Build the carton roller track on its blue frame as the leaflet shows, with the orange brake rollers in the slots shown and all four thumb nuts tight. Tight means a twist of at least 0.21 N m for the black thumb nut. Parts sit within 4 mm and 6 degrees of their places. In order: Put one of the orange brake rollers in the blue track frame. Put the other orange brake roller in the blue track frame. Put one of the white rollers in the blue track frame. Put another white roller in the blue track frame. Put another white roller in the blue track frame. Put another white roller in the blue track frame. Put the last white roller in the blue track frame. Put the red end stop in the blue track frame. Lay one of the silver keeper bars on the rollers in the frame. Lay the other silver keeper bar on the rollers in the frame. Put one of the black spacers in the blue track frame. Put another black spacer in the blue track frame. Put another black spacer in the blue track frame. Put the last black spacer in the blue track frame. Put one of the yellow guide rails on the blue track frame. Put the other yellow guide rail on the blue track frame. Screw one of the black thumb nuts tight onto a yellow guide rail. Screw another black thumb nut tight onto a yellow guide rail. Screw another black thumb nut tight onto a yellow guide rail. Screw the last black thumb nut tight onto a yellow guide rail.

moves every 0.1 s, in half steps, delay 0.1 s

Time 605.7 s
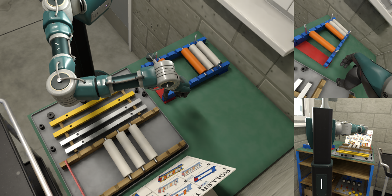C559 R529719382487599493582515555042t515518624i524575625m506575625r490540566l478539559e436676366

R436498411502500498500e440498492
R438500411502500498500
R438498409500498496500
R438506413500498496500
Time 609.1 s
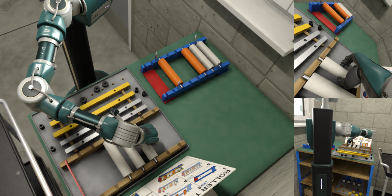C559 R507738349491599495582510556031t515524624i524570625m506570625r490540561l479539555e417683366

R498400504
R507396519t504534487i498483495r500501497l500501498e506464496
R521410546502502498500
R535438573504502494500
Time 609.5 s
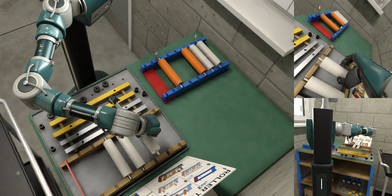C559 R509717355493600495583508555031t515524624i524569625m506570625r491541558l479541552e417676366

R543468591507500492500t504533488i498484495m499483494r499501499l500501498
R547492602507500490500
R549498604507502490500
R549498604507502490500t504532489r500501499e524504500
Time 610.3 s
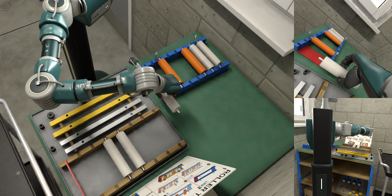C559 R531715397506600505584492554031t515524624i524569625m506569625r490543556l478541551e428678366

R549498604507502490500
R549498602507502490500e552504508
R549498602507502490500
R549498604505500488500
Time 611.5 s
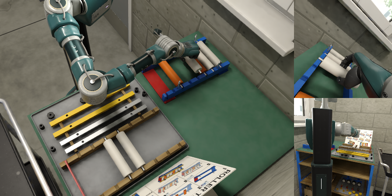C559 R557731446522597514582474551031t515524624i524569625m507569625r490543556l478541551e461690376

hold
hold
R500498502
hold
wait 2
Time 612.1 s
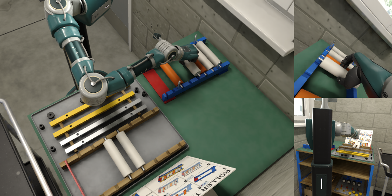C559 R557732446522596514582474551031t515524624i524569625m507569625r490543556l478541551e461691377

R498500502
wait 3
R498512504498500498500t502525492i498488497m499488495
R498526504t501521494i499490498m499489496
R498530504t501518495i499492498m499491497
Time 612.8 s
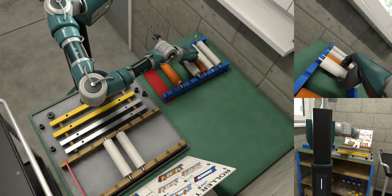C559 R557736446523596514582473551031t515523624i524570625m506570625r490543556l478541551e460693377

R500526504t500513497i499494499m500493498
R498514502t500505499i499498499m500498499
R496506500500502500500t501500500i500501500m500501500
R496500500t500499500
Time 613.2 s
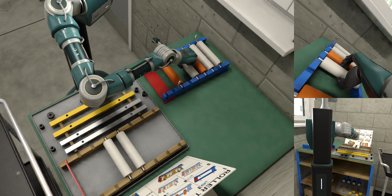C559 R556739446523596514582473551034t515522624i524571625m506571625r490543556l478541551e460695377

R498500502498498500500t500499500i500502500m500501500
Rt500498500i500502500m500502500
Rt500496500i500504500m500504500
hold
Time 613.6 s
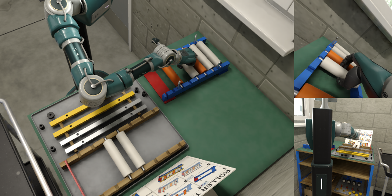C559 R556739446523596513582473551038t515520624i524574625m506573625r490543556l478541551e460695377

Ri500502500m500504500
Rm500504500
hold
hold
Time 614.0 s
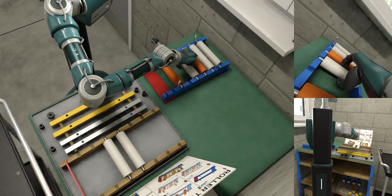C559 R556739446523596513582473551042t515518624i524575625m506574625r490543556l478541551e460695377

hold
Rm500504501
R500492504
R500466504
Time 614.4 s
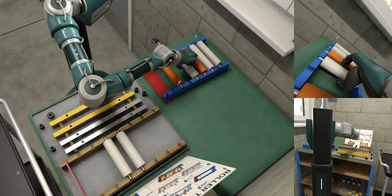C559 R556738446523596513582473551044t515518624i524575625m506577625r490543556l478541551e460695377

R496438500i500499500
R489414489m500498500r500499504l500499503
R480410470500500502500t500501500i499500500r500497509l501498508
R464436441498500506500i500501500e454454471
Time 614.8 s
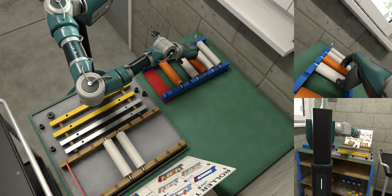C559 R553721441522597513582474551043t515518624i523575625m506576626r490541562l479540556e458687374

R452466418495498510500e434464467
R445488408493498510500r500500502l500500502e426478471
R445496406493498510500r500500502e426490477
R445500404495498510500e423494480
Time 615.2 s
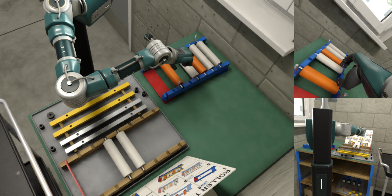C559 R543718423517598509583481553042t515518624i524575625m506576626r490540565l479539559e442681368

R445500404495500510500l500500501e425492484
R445500404493500510500e431492489
R445500406493498510500e438494493
R445500406495498510500e442494496
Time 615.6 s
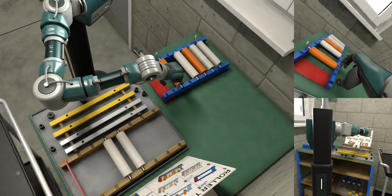C559 R529719400509599506583489554042t515518624i524575625m506576626r490540566l479539560e427680366

R445500404495498510500e446494498
R445498404493498510500e448494500
R445498404493500510500e456492501
R445500406493500510500e462492501
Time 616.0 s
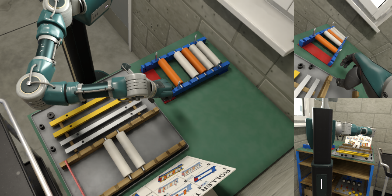C559 R517719378503600502584496555042t515518624i524575625m506576626r490540566l479539560e416678366

R445500404493498510500e470494502
R445498404495498510500
R445500404495500510500
R445500406493500510500
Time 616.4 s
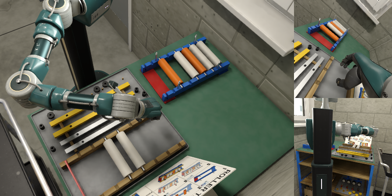C559 R504719357496600499583504556042t515518624i524575625m506576626r490540566l479539560e411677366

R447508408493498510500
R452534420493498508500
R464556439496500506500
R480560466e502510500
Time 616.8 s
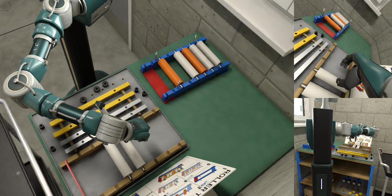C559 R495725342492600496582509556042t515518624i524575625m506576626r490540566l479539560e409678367

R495550490498500502500
R500526502
hold
hold
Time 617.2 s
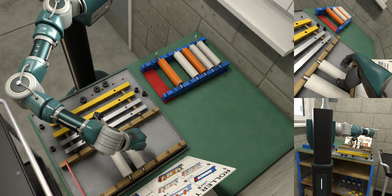C559 R495732341491599495582510556042t515518624i524575625m506576626r490540566l479539560e410679367

hold
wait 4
R500516504
R500534504
R500542504
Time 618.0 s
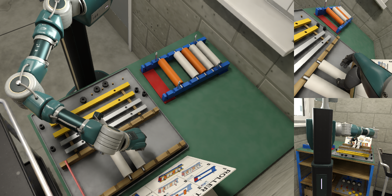C559 R495736341491599495582510556042t515518624i524575625m506576626r490540566l479539560e410680367

R500536502t500503500i500497500m500497500
R500522502t500508500i500492500m500495500
Rt500505500i500495500m500495500
Rt500504500i500495500m500494500
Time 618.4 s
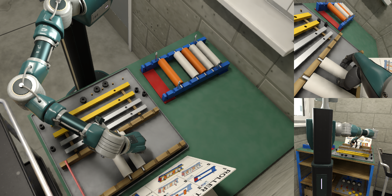C559 R495741341491599495582510556035t515522625i524571625m506572626r490540566l479539560e410682367

Rt500499500i499500500m500494500
Rt500507499i499496499m500497499
Rt502521494i499490497m500492496r500500497l500500498
R498500502t503534488i499484495m499487494l501500497
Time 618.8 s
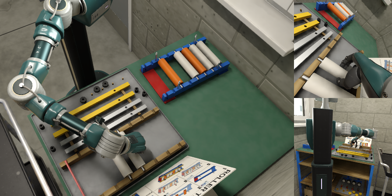C559 R495741341491599495582510556033t515521625i523570625m506569626r490540566l479539560e410682367

Rt504536486i498483495m499484493r500500497
R500486504i498482495r500500497l501501497
R500462504r500500497
R500432504t503534487r500500497l500500498
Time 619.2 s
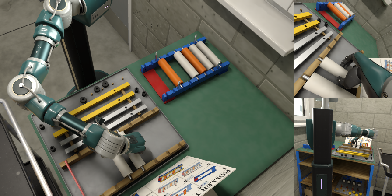C559 R495740341491599495582510556030t515525624i524569625m506570625r490540562l479540556e410681367

R498408504r500500497l500500498
R505400516t503533488l500500498e502472498
R517408537t503531489i498483495m500485494r500501497l500501498e504470498
R529434564500500498500t503530489l500501498
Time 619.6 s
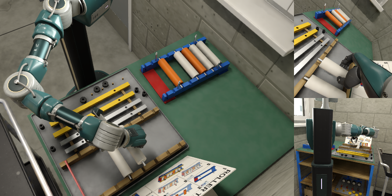C559 R495721343491599495582510556030t515524624i524569625m506570625r490540559l479540553e410676366

R540466583502500498500t503529490i498484496m500486495l500501498
R547490594504502496500t503528491i498485496r500501499
R549498598l500501499
R547498598502502496500t503527491m499487495r499501499
